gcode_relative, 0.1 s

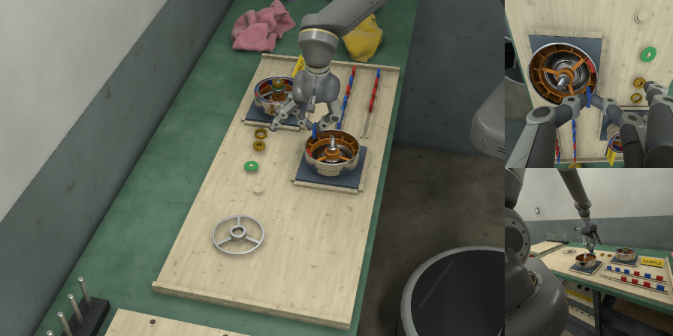R 507 289 134, 8 -7 -99, 92 38 5, 2, tips 0 -14 175, 30 99 175, 0 12 177, -30 102 174. Camera -224 1376 1174, 49 -56 -67, -78 -62 -6

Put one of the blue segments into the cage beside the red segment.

G91 G1 X1.0 Y5.0 Z-2.5 A0.0 B0.0 C0.0 S0.0
